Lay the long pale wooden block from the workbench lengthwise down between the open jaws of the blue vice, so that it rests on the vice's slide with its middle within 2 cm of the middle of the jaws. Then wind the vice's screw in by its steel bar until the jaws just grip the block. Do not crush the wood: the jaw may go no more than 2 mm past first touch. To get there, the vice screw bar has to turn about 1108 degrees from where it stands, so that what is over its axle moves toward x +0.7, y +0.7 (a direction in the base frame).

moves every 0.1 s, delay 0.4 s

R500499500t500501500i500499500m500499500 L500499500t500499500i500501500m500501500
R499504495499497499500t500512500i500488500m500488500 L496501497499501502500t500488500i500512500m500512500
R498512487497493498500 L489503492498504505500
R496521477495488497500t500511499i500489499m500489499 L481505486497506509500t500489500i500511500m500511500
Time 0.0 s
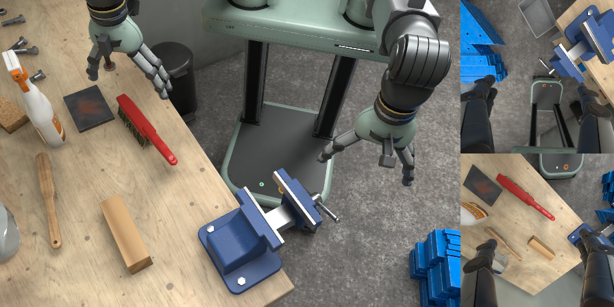C555 R452636389500600500597500474126t500425646i512574647m488574647e462585410 L561648349500600500403500526126t500575645i512426647m488426647e567595372

R495528469492484496500t500507499i500490499m500490499 L474506482495508512500t500492499i500511499m500511499
R494533465491482496500t500506500i500496500m500496500 L470507479494509514500t500494500i500511500m500511500
R494535463490481496500t500506500i500495500m500495500 L468506477493510515500t500494500i500504500m500504500
R495537463489481496500t500499501i500496501m500496501 L467505477493510516500t500494500i500505500m500505500
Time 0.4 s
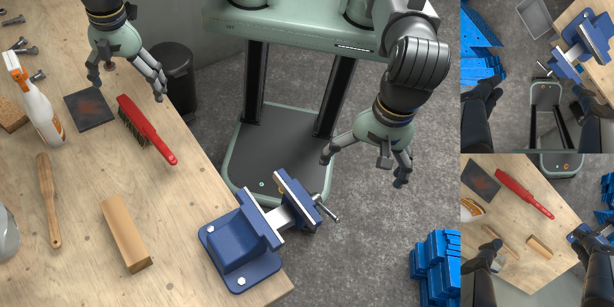C555 R452638387501600498598498478110t500436646i512563647m488563647e462587409 L559649347497600499404497528111t500565646i512437647m488437647e567596371

R495538462488481496500t500511502i500486501m500486501 L466503477493509516500t500498500i500501500m500501500
R495539462487482497500t500502500i500499500m500499500 L466501477492508517500t500495501i500509500m500509500
R495540462486482497500t500508500i500495500m500495500 L466500477492507517500t500498500i500502500m500502500
R494541463486483498500t500497498i500505499m500505499 L467499477491506517500i500502500m500502500
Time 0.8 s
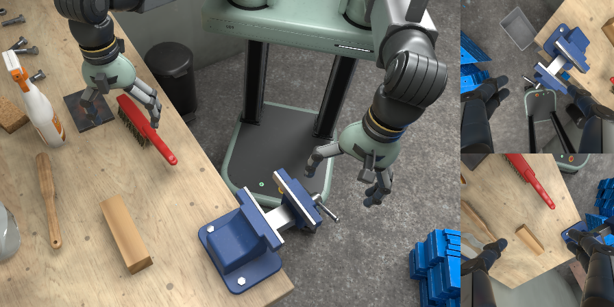C555 R450650375507599489600492500096t500443646i512556647m488556647e457596403 L548651340481598494409485539094t500557646i512446647m488446647e566599368

R494542463485483498500 L468497477491505517500t500486499i500510500m500510500
R494543464484484499500 L469495477491505517500t500499500i500499500m500499500
R493545464484485499500 L470493477491504517500
R493543467484487500500 L473493479492503516500t500506500i500494500m500494500
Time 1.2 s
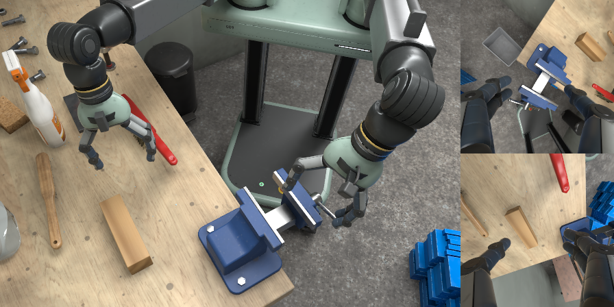C555 R448663362515596478597490523085t500448646i512550647m488550647e452608397 L536652332462592488418472549085t500553646i512451647m488451647e565602363

R493538472486489500500i500501500m500501500 L478493482493502514500
R495527481490492501500 L486495487495501510500
R497514490494496501500 L493497493
L498498498
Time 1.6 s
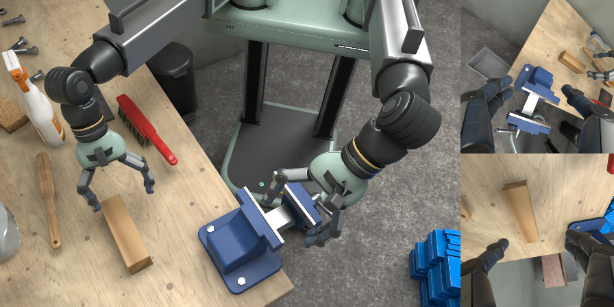C555 R446678349522591465591494542091t500445645i512553647m488553647e446623392 L525651324444581482427462557081t500550646i512452647m488452647e565606359

hold
hold
hold
hold
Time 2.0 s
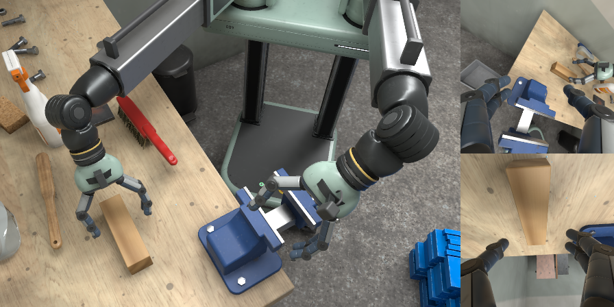C555 R444687342525587457587500550092t500445645i512554647m488554647e442635390 L519649320436574479432458560085t500552646i512450647m488450647e565609356

hold
R501497501 L500498501
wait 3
R500500500t500502500i500499500m500499500
R500507500t500513500i500488500m500488500
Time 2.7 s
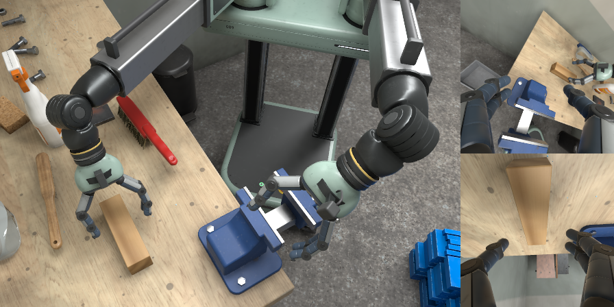C555 R444687342525587457587500550092t500445645i512554647m488554647e442635390 L519649320436574479432458560085t500552646i512450647m488450647e565609356

R500515501
R501521501i500488500m500488500
R501523501t500505500i500488500m500488500
R501524501t500503500i500488500m500488500
R500523501t500504500i500488500m500488500
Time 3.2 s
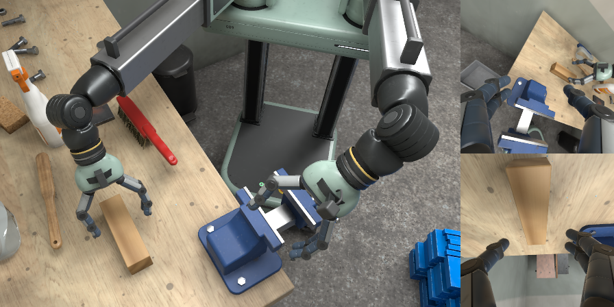C555 R444687342525587457587500550087t500448645i512552647m488552647e442635390 L519649320436574479432458560085t500552646i512450647m488450647e565609357

R500521501t500511500i500488500m500488500
R500517500t500512500i500494500m500494500
R500511500t500508500i500495500m500495500
Rt500505499i500495499m500495499
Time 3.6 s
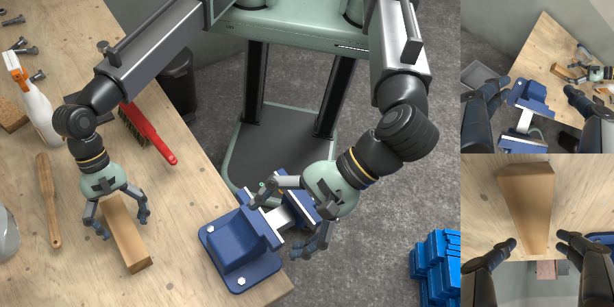C555 R444695342525587457587500550061t500458645i512536647m488536647e442642390 L519649320436574479432458560085t500552646i512450647m488450647e565609357

R501502501t500517496i500485496m500485496
Rt500530490i500476492m500476492
Rt500534488i500474491m500474491
R501499500t500534487i500474490m500473490
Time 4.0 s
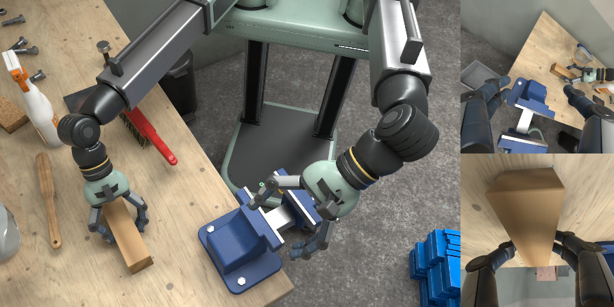C555 R444701342525587457587500550047t500465646i512528647m488528647e442647390 L519649320436574479432458560085t500552646i512450647m488450647e565609357

R501488500i500474491
R504474500t500534488
R511458497
R520450495500499500500
R529446493
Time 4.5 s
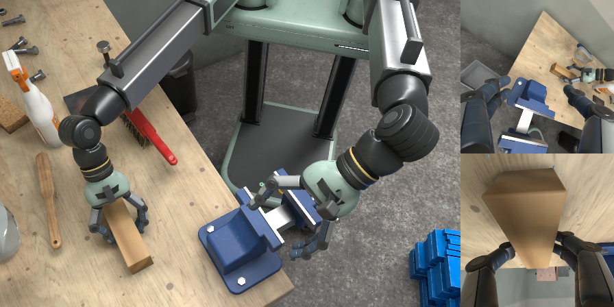C555 R444702342525587457587500550043t500466645i512526646m488526646e442648390 L519649320436574479432458560085t500552646i512450647m488450647e565609357

R536447492 L501499501
R542450493501500500500
R547455494
R552460495
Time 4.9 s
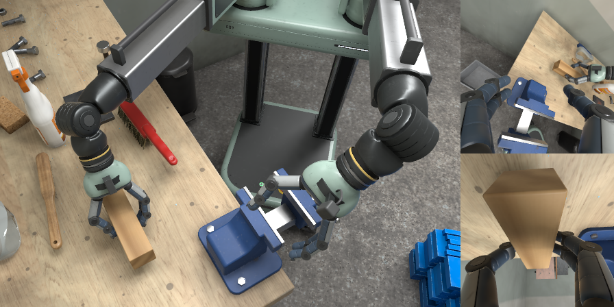C555 R448689341525587457587500550043t500466645i512526646m488526646e445639390 L519649320436574479432458560085t500552646i512450647m488450647e565609357

R556466496
R559473497
R561479498
R563486500
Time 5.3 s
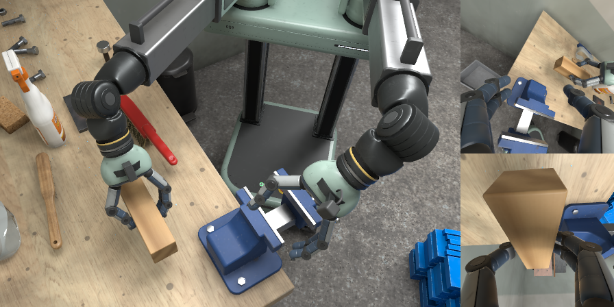C555 R462673338525587458586500550043t500466645i512526646m488526646e456624387 L519649320436574479432458560085t500552646i512450647m488450647e565609357

R564490502
R565495504
R563498505499500500500
R557505506
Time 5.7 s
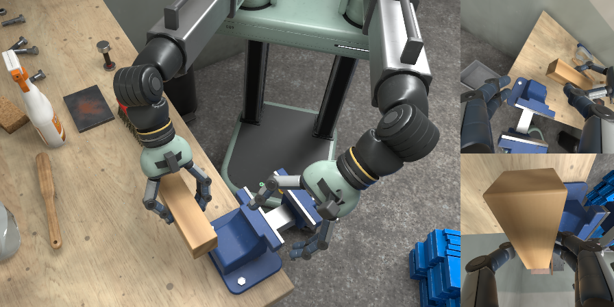C555 R482665337525587458587500550043t500466645i512526646m488526646e473616386 L519649320436574479432458560085t500552646i512450647m488450647e565609357

R548513506499500499500
R531521505
R515524503
R504518502
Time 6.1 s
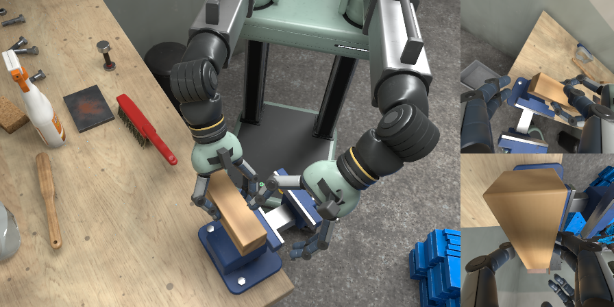C555 R504664338525587457587500550043t500466645i512526646m488526646e491615388 L519649320436574479432458560085t500552646i512450647m488450647e565609357

hold
hold
R500505501
hold
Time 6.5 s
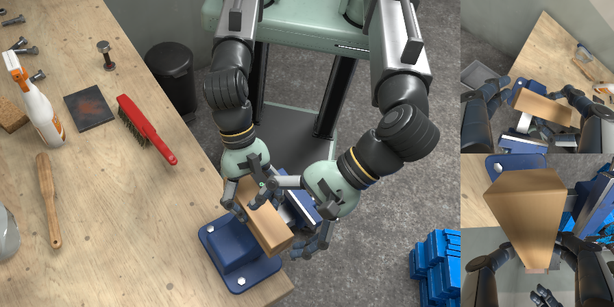C555 R514671339525587457587500550043t500466645i512526646m488526646e501621390 L520649320436574479432458560085t500552646i512450647m488450647e565609357

hold
R500502501t500518496i500486497m500486497
R500496501t500499500i500499500m500499500
R500485501t500498500i500502500m500502500
R500473501500501500500t500496500i500504500m500504500
R499464504500504498500t500491500i500514500m500514500
R499463508501507496500t500477499i500527499m500527499
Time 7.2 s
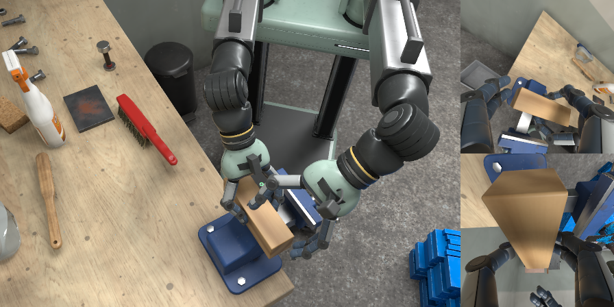C555 R514671339525586456587500550044t500466645i512526646m488526646e501622390 L520649320436574479432458560085t500552646i512450647m488450647e565609357

R498471514502511493500t500477500i500528500m500528500
R498479518503515491500t500486500i500519499m500519499
R498486521503517490500i500509500m500509500
R499489522504518489500
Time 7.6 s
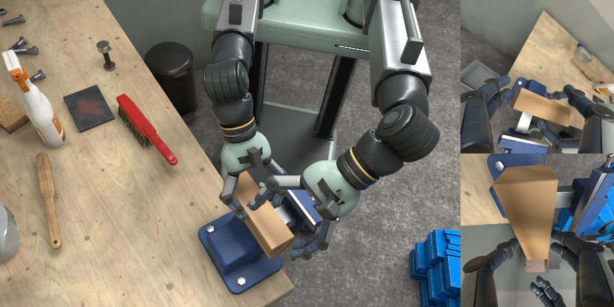C555 R514664339525586456587500549053t500461645i512531647m488531647e502616391 L519649320436574479432458560085t500552646i512450647m488450647e565609357

R499490522504518488500i500501500m500501500
R499490522504519488500
R499490522503519488500
R500491522503518488500
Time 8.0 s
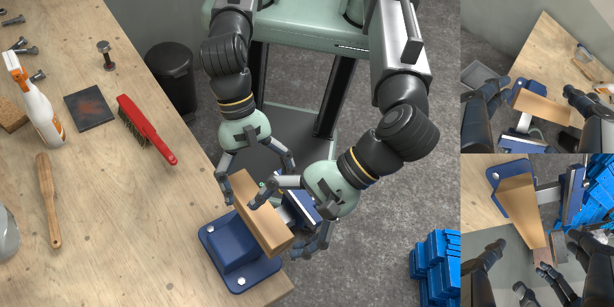C555 R513656344526585455593490535100t500440645i512557647m488557647e501610396 L519649320436574479432458560085t500552646i512450647m488450647e565609357

R500492522504518488500
R500492521504517488500
R500492519504515490500 L499499502
R500493515503512491500 L498498503
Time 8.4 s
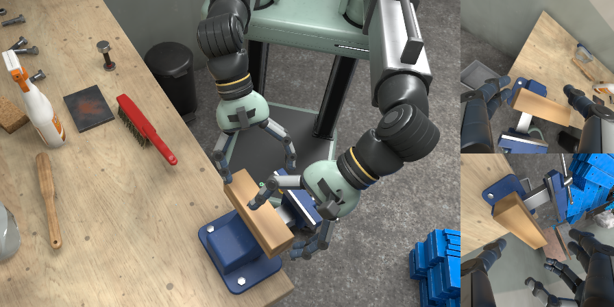C555 R513653352527583452596476513100t500441645i512558647m488558647e500608405 L519649320436574479432458560085t500552646i512450647m488450647e565609357

R500496510502508494500 L498498503
hold
hold
hold
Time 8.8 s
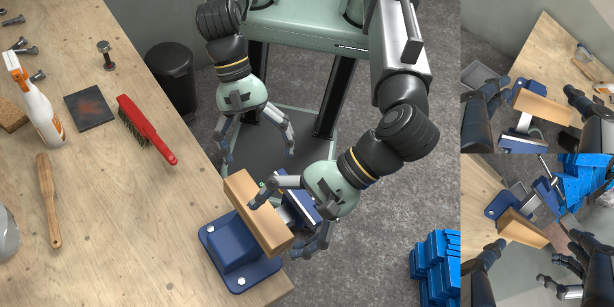C555 R513650359529582450592463493100t500441645i512558647m488558647e500608413 L519649320436574479432458560085t500552646i512450647m488450647e565609357

hold
R500510500 L500510501
R500521499 L500521501
R500530499500499500500 L500530501500499500500
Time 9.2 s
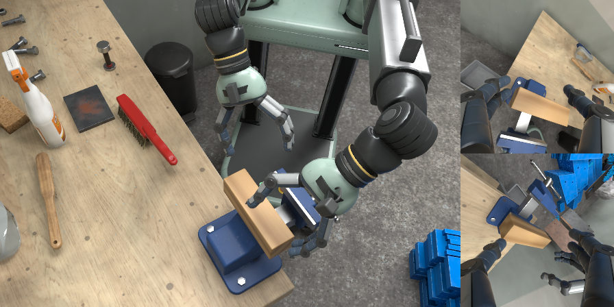C555 R513649361530581449590458485100t500441645i512558647m488558647e499608416 L519648321436574479432458560085t500552646i512450647m488450647e564609357

R501530498 L500530502
R503525496 L499525505
R505518493 L496518508
R506510490 L494511511
R507504489 L493505512
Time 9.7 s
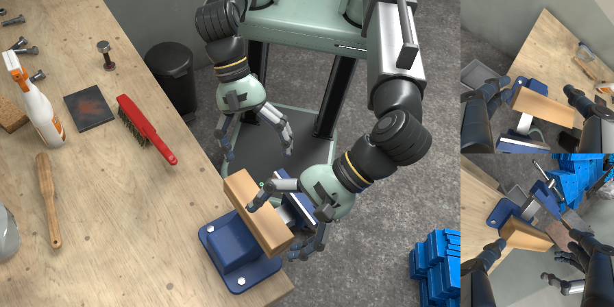C555 R513655361530581449590458486100t500441645i512558647m488558647e499612415 L519654321436574479432458560085t500552646i512450647m488450647e564614358

R506499490 L494499511
R505496492 L495495509
R504489494 L496489506
R505484497t500504501 L499484505
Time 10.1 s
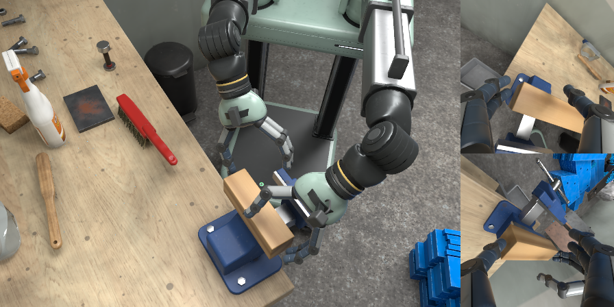C555 R514662359530581449590458486100t500441645i512558647m488558647e500618414 L518661323436574478432458559085t500552646i512450647m488450647e564620360

R514485506t500506501 L510485510m500510501
R525490514t500508502 L522490517m500513501
R533495518t500509502 L530496521m500515501
R533499518t500510502 L530499521m500517501
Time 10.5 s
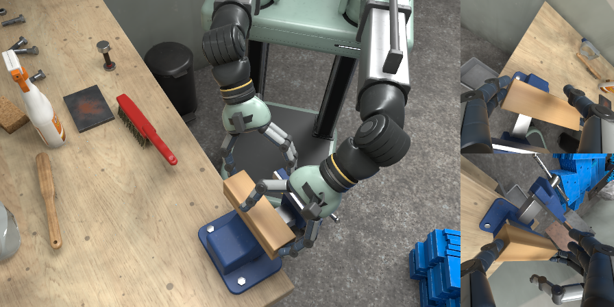C555 R516661356530581450590458485105t500436644i512558647m488558647e502616411 L516660326436574478431458559089t500552646i512450647m488441646e562618363

R524500513499499500500t500510502 L520500516501501501500m500518501
Rt500511502 Lm500520501
R505499501499499500500t500511501 Lm500521501
Rt500512501 L499499503501500500500m500522501
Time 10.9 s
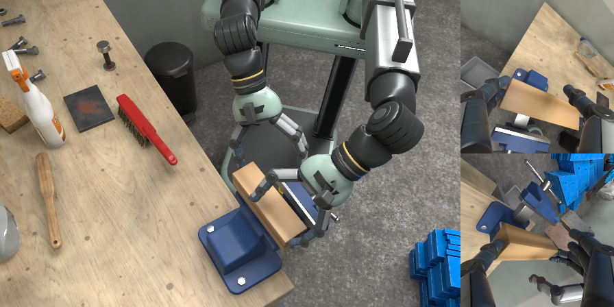C555 R522658359529581450590458485104t500436645i512558647m488558647e507615414 L522657329436574478431458560089t500551646i512450647m488441646e567617367

R502498498t500512501 Lm500523501
Rt500512501 Lm500525500
Lm500525500
Rt500512502 Lm500526500
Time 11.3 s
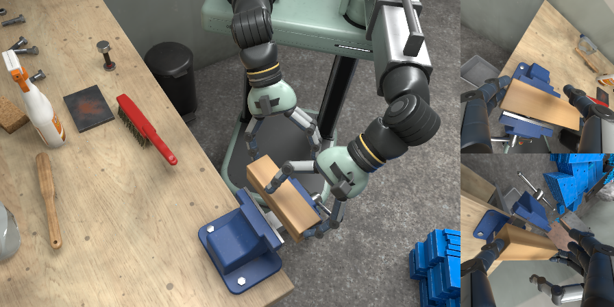C555 R527659363529581450590459485103t500438645i512558647m488558647e511615418 L528658333436573478432458560089t500551646i512450647m488442646e572617370

Lm500527500
R503503499 L496503504m500527499
R503513499498500499500t500513502 L495513505502501501500m500528499
R503524500498501499500t500514502 L494524506502502501500
R503532500498501499500 L494532506501503501500m500528499
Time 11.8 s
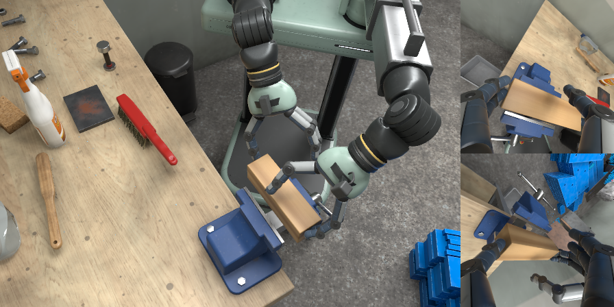C555 R527659363528582450590459484102t500439645i512558647m488558647e511615418 L528658332436574478432459560087t500552646i512450647m488444646e572617370

R503535500499500500500t500515502 L494535506501503501500
R503534499 L495535506m500529498
R503530498t500515502 L496531506
R503523497t500515502 L497524505
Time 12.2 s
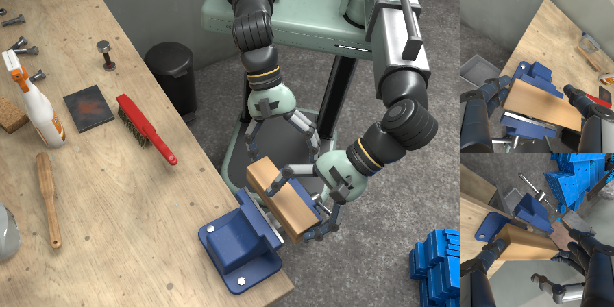C555 R527663363527582449589459482102t500439645i512558647m488558647e512618419 L528662333436574479432459561087t500552646i512450647m488446646e572620370

R503516498498498499500t500516502 L497517504m500529498
R501508501 L499509501
R500502502 L500503499
Rt500515501
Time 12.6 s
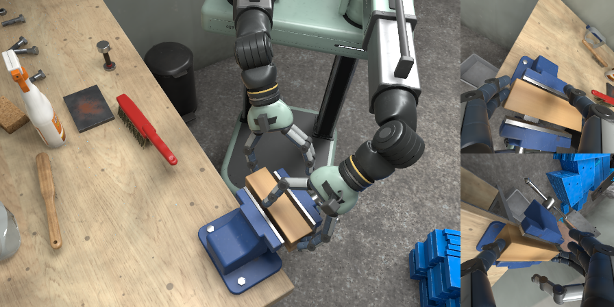C555 R527674364526582449589459480102t500439645i512558647m488558647e512627420 L527673333435574480434459563086t500552646i512450647m488448646e572630370

hold
Lm500521498
R502498498t500511501 Lm500520498
Rt500509501 Lm500519498
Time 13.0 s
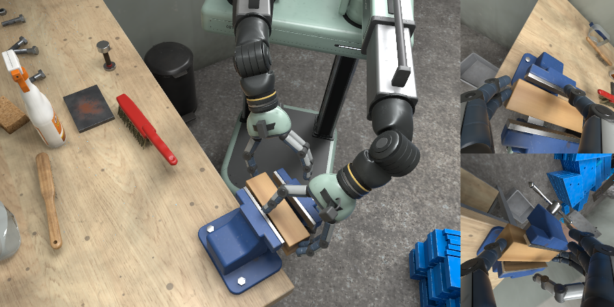C555 R527679365526582449589459481099t500442646i512558647m488558647e512631421 L528678332435574480434459563084t500552646i512450647m488453647e572634369

R502498499 Lt500502500i500497500m500516499
R499497503t500508501 L498498502t500514500i500486500m500502503
R496495508 L500495499t500522500i500476500m500488505
R493484512t500506500 L505486495502499501500t500519500m500485504
R490471514498499500500t500502500 L513477490501498502500t500510500i500488499m500484501
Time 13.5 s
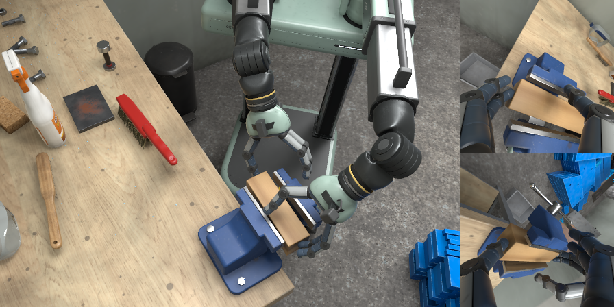C555 R527679365527582449589459481097t500444646i512558647m488558647e512631421 L528678332435574481434459563082t500552646i512450647m488455647e573634368

R487456512496500500500t500494499 L528483492502495506500t500504499m500484497
R484447509492501501500t500491499 L542496498503491511500t500502499m500487496
R481442507489502501500t500491499 L552511505504488515500m500491496
R479440506488502502500 L554519511504487517500t500501500
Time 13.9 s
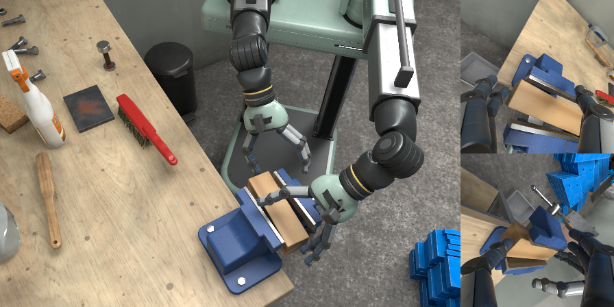C555 R525676368527581448589458482090t500451647i512558647m488558647e511630424 L529675331435573481434458562121t500572646i512427647m488442651e573633368

R481445506488502502500 L552525516504486517500
R483452506489502502500 L549528519503485516500
R489468505 L544532522503484515500m500499500
R494483503 L540535526502484515500
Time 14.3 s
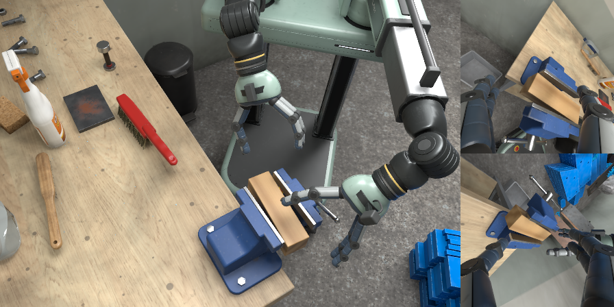C555 R520658371526576441589458485098t500443646i512558647m488558647e508620430 L542674330428566477434447554126t500575645i512426647m488428648e586634368

L536538530502483514500
R499498500 L533540533502483513500
L527536532503484511500
L522530528502486508500
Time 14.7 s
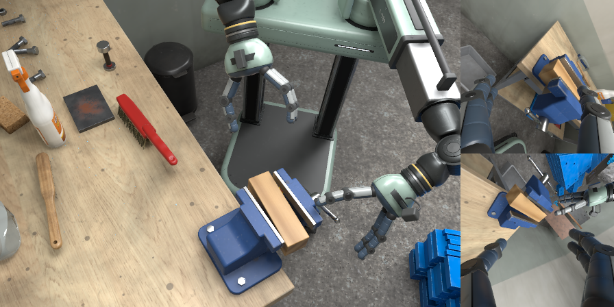C555 R515644372523570432590458488100t500441646i512558647m488558647e504610437 L558684336422552466438433540126t500575646i512426647m488426647e603648380

L514520520502491505500
L507510511501495502500
hold
hold
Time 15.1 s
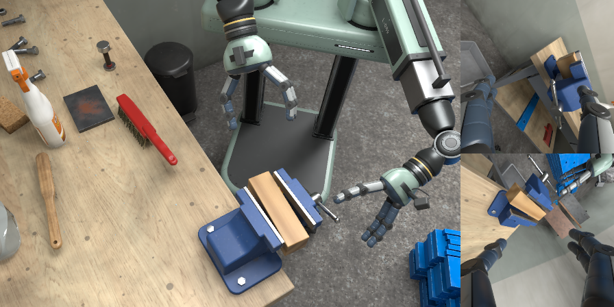C555 R515643373523569432590458488100t500441646i512558647m488558647e504609437 L569697346423541452442423527126t500575646i512426647m488426647e612663398

L500500500
hold
hold
hold
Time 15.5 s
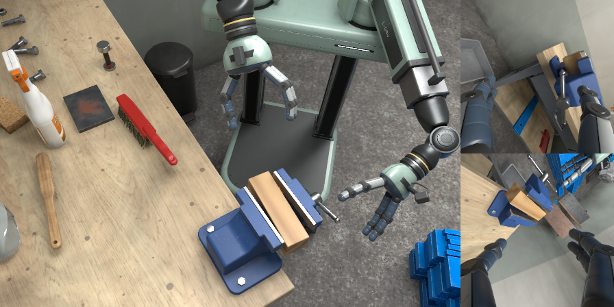C555 R515643372523569432590458488100t500441646i512558647m488558647e504609437 L572700350425540448443421522126t500575646i512426647m488426647e614669406

R499500500
L499499499
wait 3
L492501497
L484502494
L479504491
L481505490501500499500
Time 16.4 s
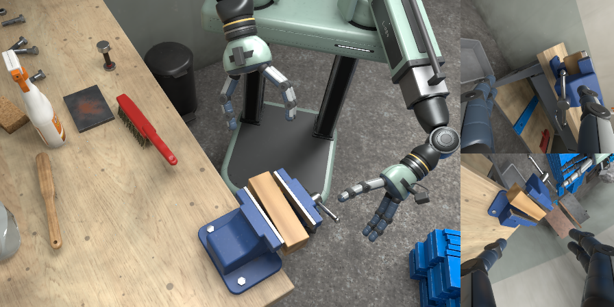C555 R514643372523569432590458488100t500441646i512558647m488558647e504610437 L572701350425540448443421522126t500575646i512426647m488426647e614669405

L488508489501499498500
L496511489501499497500
L503519489501498496500
L507528491502498494500
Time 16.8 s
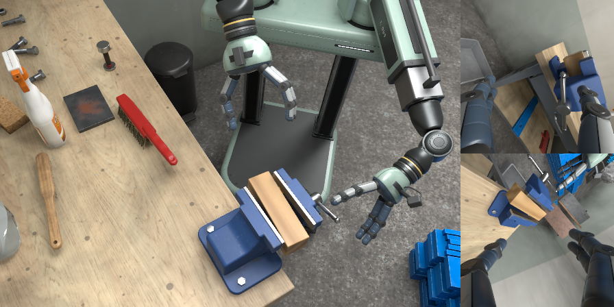C555 R514643372523569432590458488100t500441646i512558647m488558647e504610437 L567702348425540448443421522126t500575646i512426647m488426647e611669404

L505538497503499492500
L501545505504500491500
L492546517505503491500t500493503
L483541529505507492500t500491504
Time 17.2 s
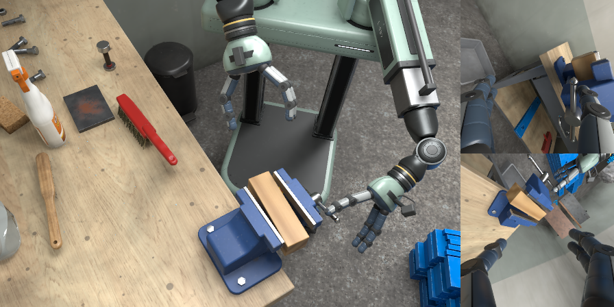C555 R514643372523569432590458488100t500441646i512558647m488558647e504610437 L566706344427543447440423520126t500577645i512426647m488426647e608671400

R499499500 L476527538504510495500t500491504
L471514543502511497500t500491504
L469496544501511501500t500493503
L469481541500511504500
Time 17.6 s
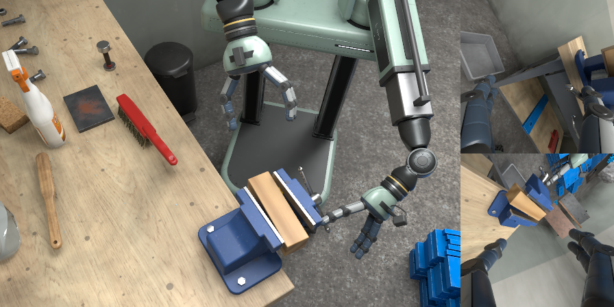C555 R514643372523569432590458488100t500441646i512558647m488558647e504610437 L565722347430552451434427517126t500580643i512426647m488426647e606680400

L474465532498509507500t500502499
L480455521497506508500t500506497
L489448506496503509500t500511496
L497447493495499510500t500515495
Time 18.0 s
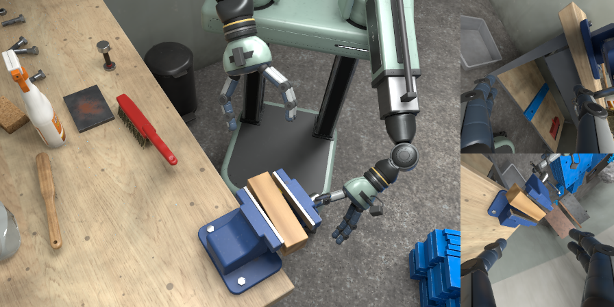C555 R514643372523569432590458488100t500441646i512558647m488558647e504610437 L557724359426554459435427521125t500567649i512426647m488426647e602681406

L507452479495496509500t500518494
R500499500 L516461468496493507500t500518492
L524476459497490504500t500514493
L528491455498489501500
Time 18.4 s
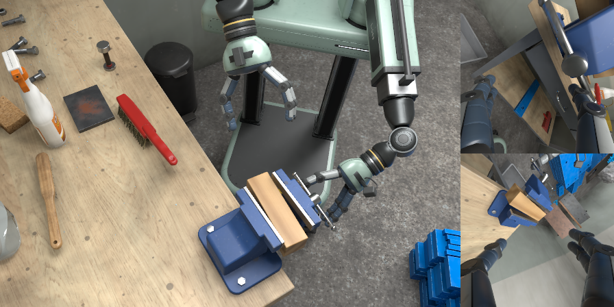C555 R514643372523569432590458488100t500441646i512558647m488558647e504610437 L551711365420546463443422527119t500562650i512426647m488426647e600674411

L529509457500489498500
L527523463501490495500t500499500
L522537473503492493500t500496503
L515545485504495491500t500492505
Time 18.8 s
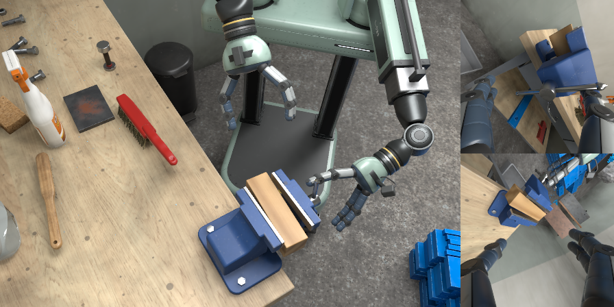C555 R514643372523569432590458488100t500441646i512558647m488558647e504610437 L557699353421539453445420526126t500583641i512426647m488426647e604668405

L505550500505499490500t500488507
L495549513505502490500t500483509
L485543527505506492500t500482509
L477532537504509494500t500483507
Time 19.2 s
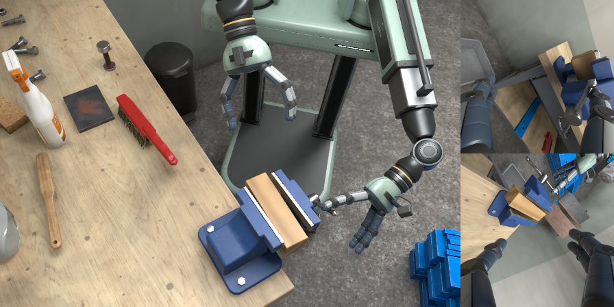C555 R514643372523569432590458488100t500441646i512558647m488558647e504610437 L564707343427544447439423520126t500589638i512426647m488426647e607672400

L472516542503511497500t500484506
L469501544501511499500
L470483540500511503500
L473469534499509506500t500502499
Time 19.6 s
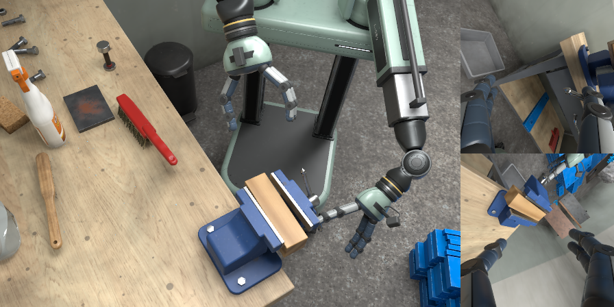C555 R514643372523569432590458488100t500441646i512558647m488558647e504610437 L563722347430553452434427517126t500579644i512426647m488426647e605680399

L479457522497507508500t500508498
L486449510496503510500t500513496
L496447495495500510500t500517495
L505449482496496509500t500519493
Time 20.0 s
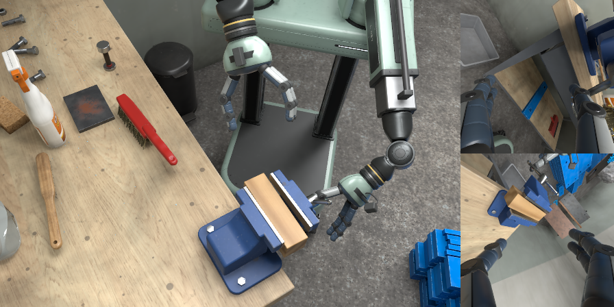C555 R514643372523569432590458488100t500441646i512558647m488558647e504610437 L554723361425553461436426522118t500561650i512426647m488426647e600680407

L515459469496493507500t500520492
L522471460497491505500t500517493
L528489456498489502500t500512495
L529505456499489499500
